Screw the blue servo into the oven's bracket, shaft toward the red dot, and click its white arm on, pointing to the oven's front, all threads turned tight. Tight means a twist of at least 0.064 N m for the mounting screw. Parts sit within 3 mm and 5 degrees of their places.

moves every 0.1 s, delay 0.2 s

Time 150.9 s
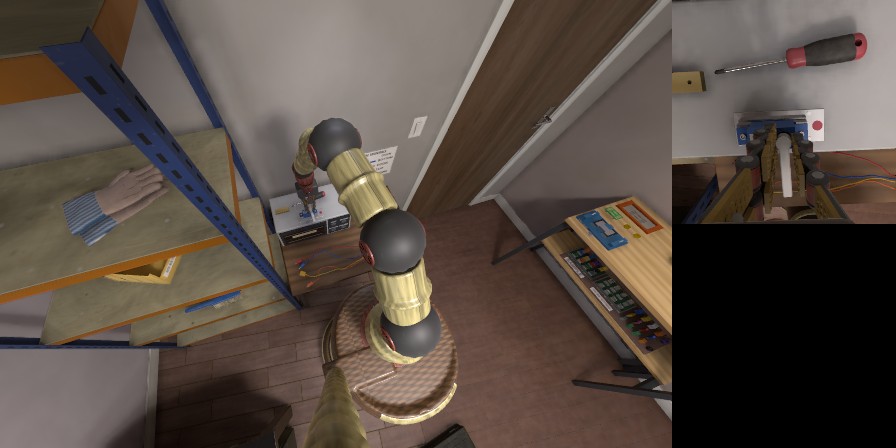C561 R468730401500600500595500531015e500581340

hold
hold
R501497500
R501496500
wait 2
R500497499
R500497499500500500525
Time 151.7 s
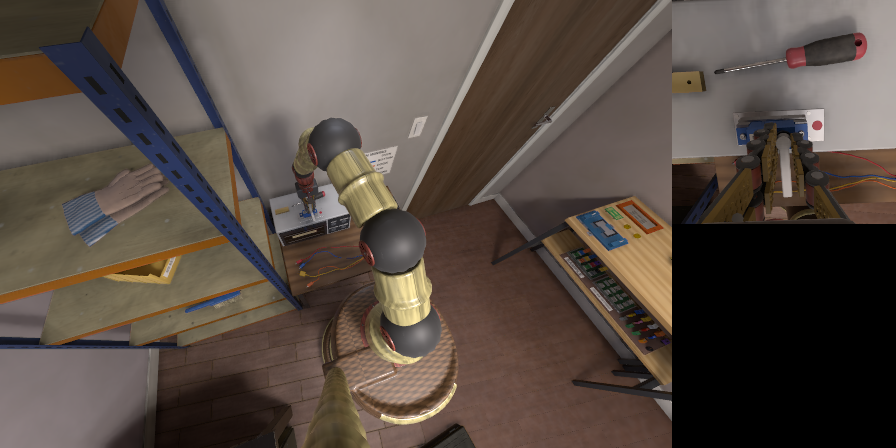C561 R468730401500600500595500531015e501581340

hold
hold
hold
hold
hold
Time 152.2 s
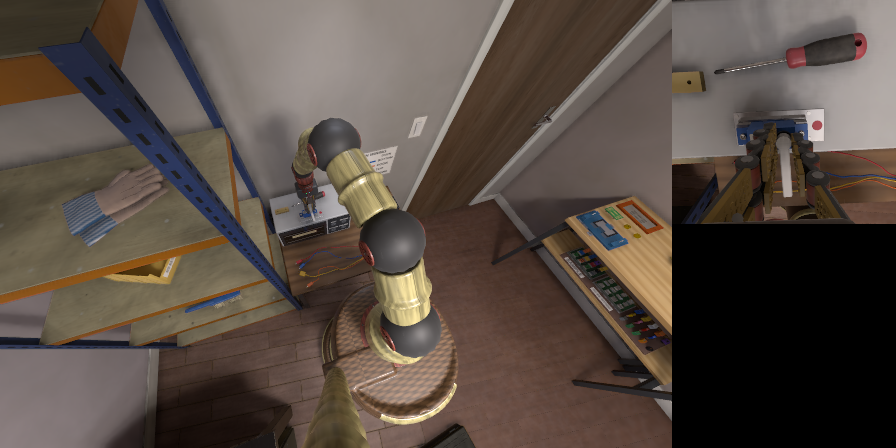C561 R468730401500600500595500531024e500581340

hold
R502499500
R502497499500500500510
R502487499
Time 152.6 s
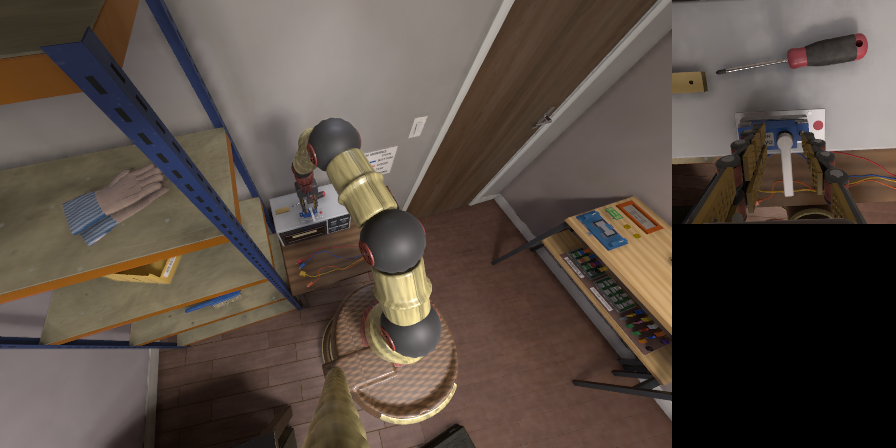C561 R468730402500600500595500531040e500581340

R502474498
R503457493
R505447486
R507447482
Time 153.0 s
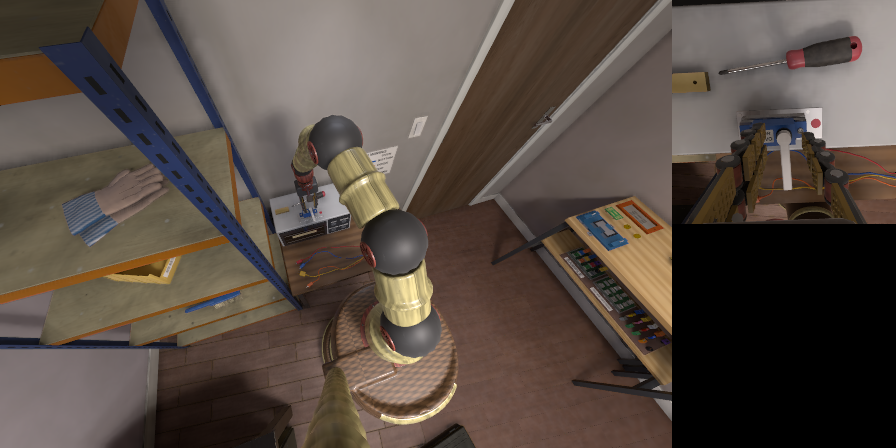C561 R468723401500600500595500531042e503574336

R508456479
R506469483
R504480490
R502491496
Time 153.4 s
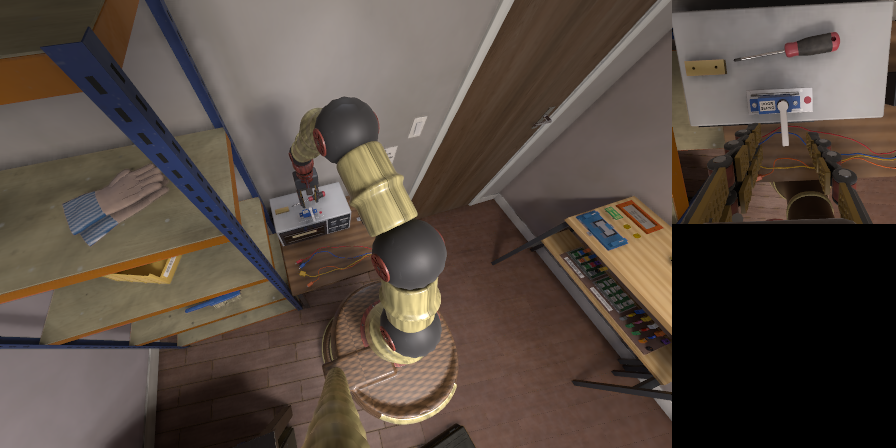C561 R470703394500600501595500531050e507560327

R501496499
hold
R502498498
hold
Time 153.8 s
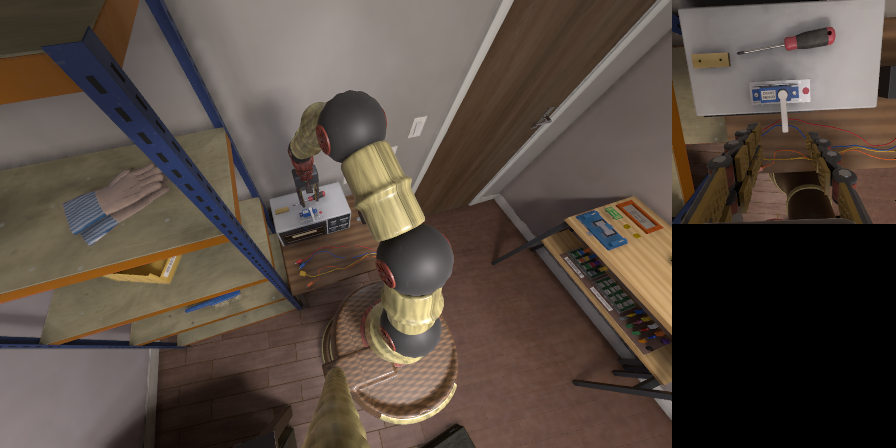C561 R471700393500600500595500531050e508558325

hold
hold
hold
hold
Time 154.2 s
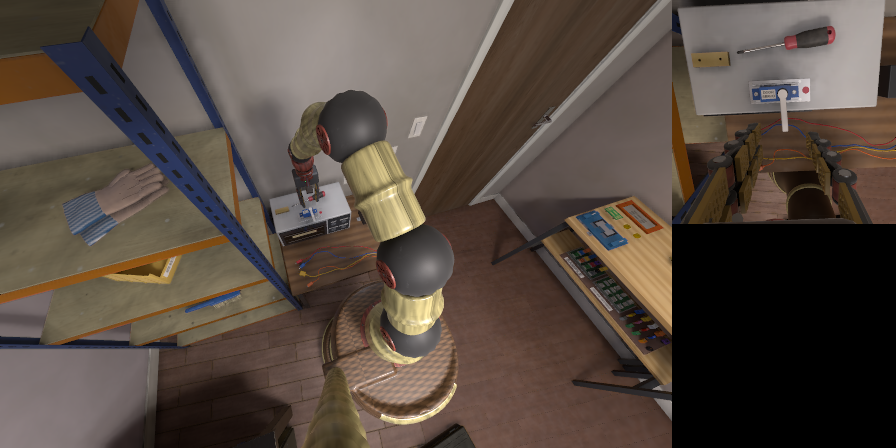C561 R471700392500600500595500531050e508558325

R502498498
R502498498
hold
hold
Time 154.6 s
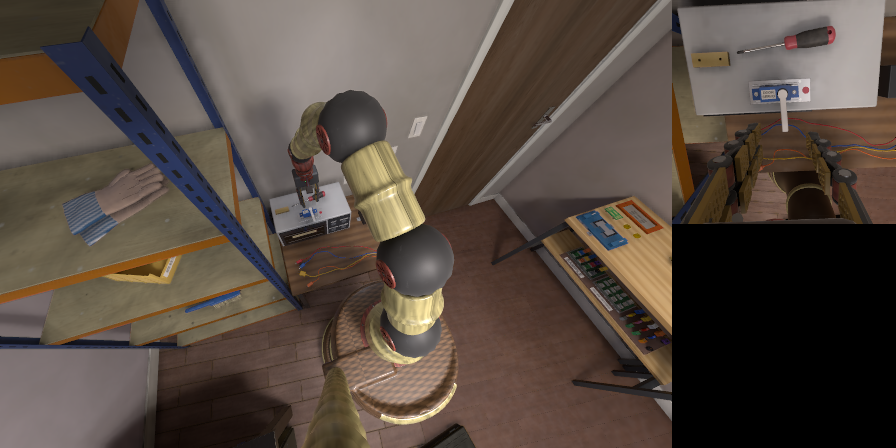C561 R471700392500600500595500531050e508558325

hold
hold
hold
hold
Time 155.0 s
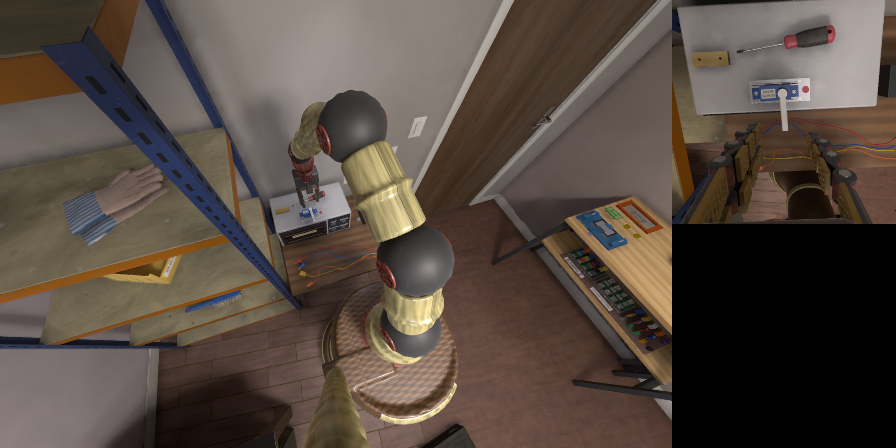C561 R471700392500600500595500531050e508558325

hold
hold
hold
hold
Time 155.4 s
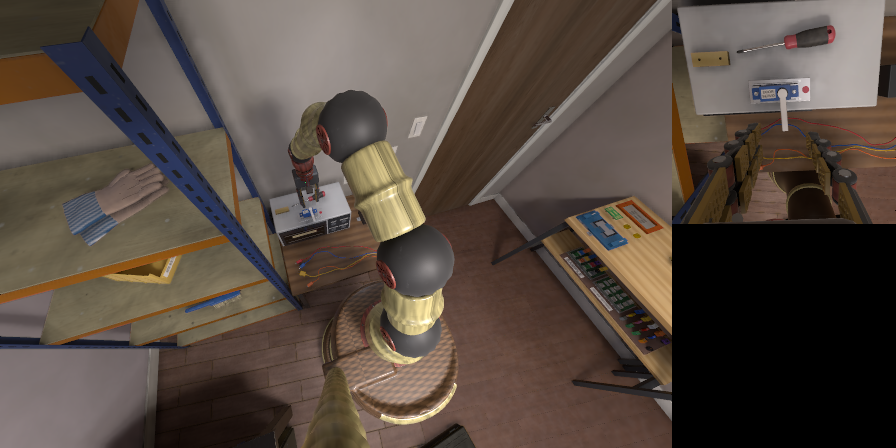C561 R471700392500600500595500531050e508558325

done
